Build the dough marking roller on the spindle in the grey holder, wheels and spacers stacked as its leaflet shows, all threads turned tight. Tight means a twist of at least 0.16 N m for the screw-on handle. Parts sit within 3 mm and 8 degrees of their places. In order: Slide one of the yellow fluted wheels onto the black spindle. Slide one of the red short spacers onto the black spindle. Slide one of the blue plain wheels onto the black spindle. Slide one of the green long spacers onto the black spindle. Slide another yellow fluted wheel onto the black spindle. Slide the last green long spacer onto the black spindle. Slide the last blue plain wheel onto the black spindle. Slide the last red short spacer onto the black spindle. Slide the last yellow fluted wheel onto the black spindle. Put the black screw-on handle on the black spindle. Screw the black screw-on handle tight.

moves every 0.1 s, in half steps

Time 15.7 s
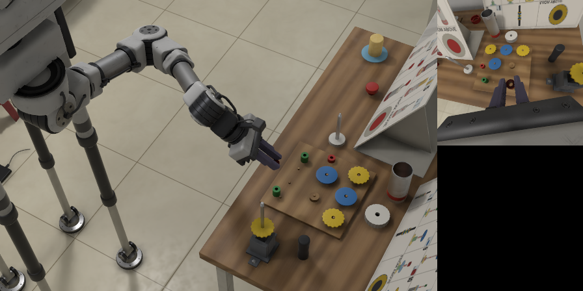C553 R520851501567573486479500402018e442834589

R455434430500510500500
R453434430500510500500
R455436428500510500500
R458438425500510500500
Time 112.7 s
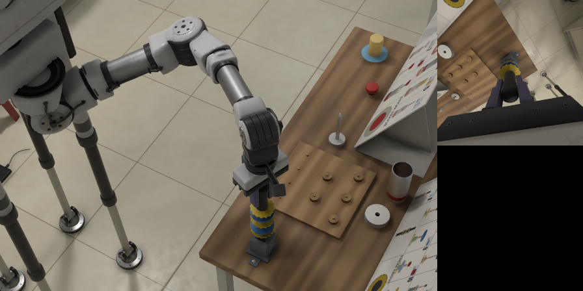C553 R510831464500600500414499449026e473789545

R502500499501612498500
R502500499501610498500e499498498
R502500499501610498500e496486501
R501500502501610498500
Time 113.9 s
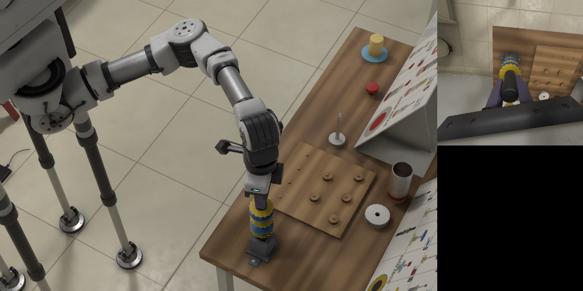C553 R510831464500600500532500595026e474790544

R500500500500606500500e499498502
R500500500500588500500
R500500500499564498500
R500500500499536498500
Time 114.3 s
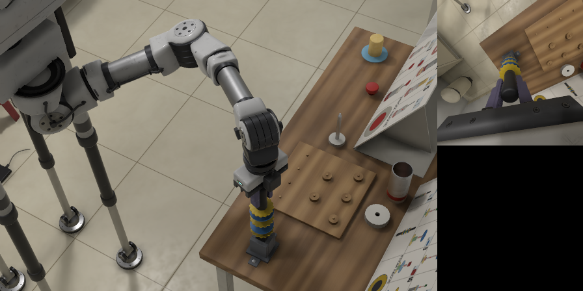C553 R510832464500600500578500562026e474790544

hold
hold
hold
R500500500500476500512
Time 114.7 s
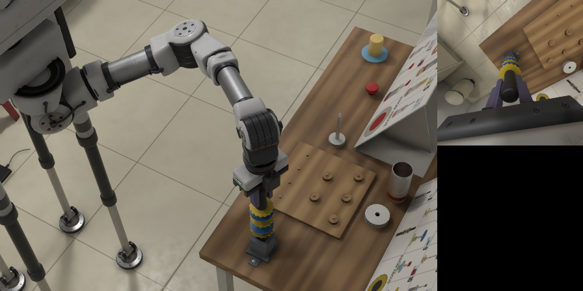C553 R510832464500600500580500561026e474791544

R500500500500450500500
R500500500500422500500
R500500500498400501500
R500500500498388501500
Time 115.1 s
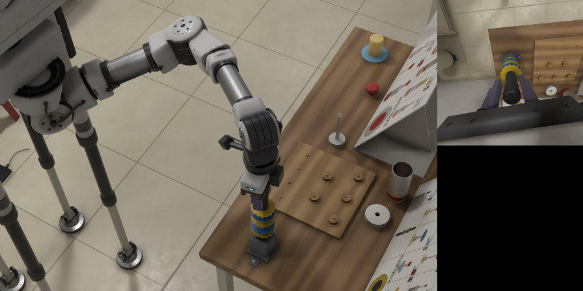C553 R510832464500600500529500596038e473788545

R500500500499386502500
R500498500499386502500
R500500500498388501500
R500500500500388500500
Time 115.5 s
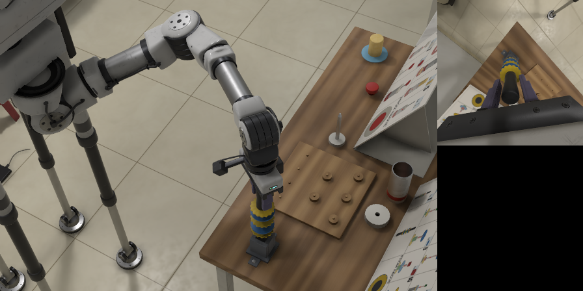C553 R510832464500600500449500586038e472784545

R500500500498386501500
R500498500498386501500
R500500500498386501500
R500500500498386501500e498494499
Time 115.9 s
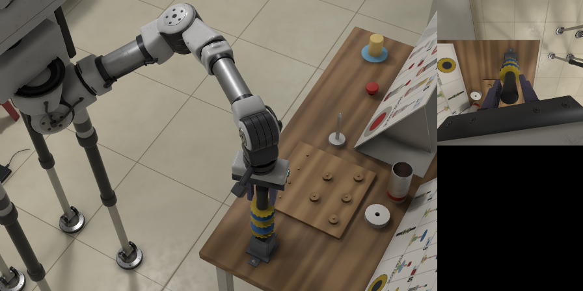C553 R510831464500600500402500520038e470779544

R500500500498388501500
R500500500498388501500e498492499
R500498500498386501500e502502499
R500500500498386501500e502506501
